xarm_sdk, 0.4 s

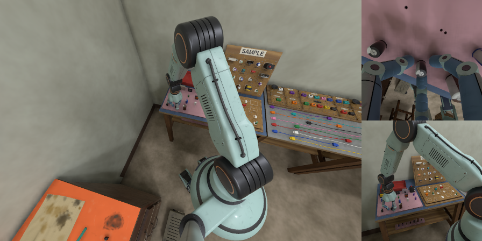R 486 -68 14, 0 -1 -100, -73 -68 1, 27, tips 0 -21 147, 18 11 147, -18 11 147. Base. Head -32 61. Camera 29 175 728, 41 -26 -87, -53 -85 0
arm.set_servo_cartesian([485.7, -68.0, 14.5, 179.7, -0.3, -46.9])
arm.set_gripper_position(159)
arm.move_thumb(0.0, -21.5, 146.6)
arm.move_index(18.1, 10.9, 146.7)
arm.move_middle(-18.4, 10.8, 146.8)
base.move(0.0, 0.0, 0.0)
head.move(-31.9, 61.0)

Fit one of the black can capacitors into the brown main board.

arm.set_servo_cartesian([484.9, -67.3, 14.5, 180.2, -0.2, -47.4])
arm.set_gripper_position(95)
arm.move_thumb(0.0, -16.5, 146.6)
arm.move_index(14.1, 7.8, 146.7)
arm.move_middle(-13.4, 7.8, 146.8)
head.move(-31.9, 60.9)
